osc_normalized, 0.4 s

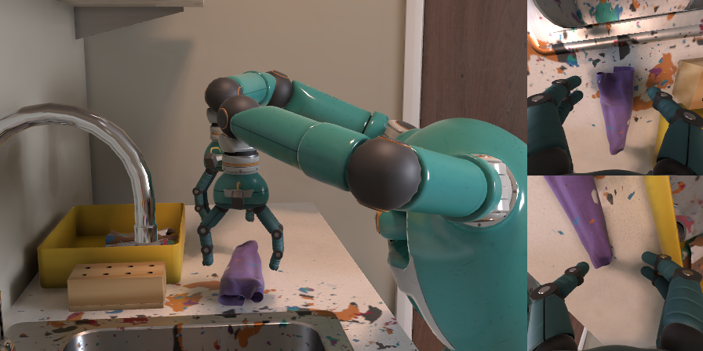R 490 -4 97, -1 3 -100, 93 -36 -3, 74, tips 0 -46 145, 12 45 147, -12 45 147. L 470 229 78, 0 0 -100, 99 -15 1, 94, tips 0 56 145, 12 -55 147, -12 -55 147. Base. Camera 501 1267 412, -6 -98 -18, -100 7 -1

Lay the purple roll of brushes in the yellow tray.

[-0.129, 0.029, -0.111, -0.027, -0.022, 0.307, -0.19, 0.000, 0.000, 0.000, 0.000, 0.000, 0.000, 0.000, 0.000, 0.000, 0.000, -0.014, -0.072, 0.000, 0.001, 0.101, -0.50, 0.000, 0.000, 0.000, 0.000, 0.000, 0.000, 0.000, 0.000, 0.000, 0.000, 0.000, 0.000]
